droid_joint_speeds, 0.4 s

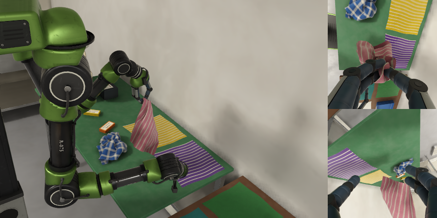R joints 19 -12 112 32 -62 -163, 466 -203 203, 16 65 -74, -91 39 15, 83, tips 0 -50 146, 12 49 147, -12 49 147. L joints -28 10 130 -24 -90 -159, 513 60 407, 24 -1 -97, 97 6 23, 0, tips 0 7 144, 12 -3 146, -12 -4 146. Torso joints 842. Base. Camera -145 -892 1071, 54 66 -52, 80 -59 9

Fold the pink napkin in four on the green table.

[0.16, 0.12, -0.28, 0.30, -0.11, 0.33, 0.29, 0.000, 0.000, 0.000, 0.000, 0.000, 0.000, 0.000, 0.000, 0.000, 0.04, 0.07, -0.11, -0.07, -0.08, 0.25, 1.00, 0.000, 0.000, 0.000, 0.000, 0.000, 0.000, 0.000, 0.000, 0.000, 0.000, 0.000, 0.000, 0.000]
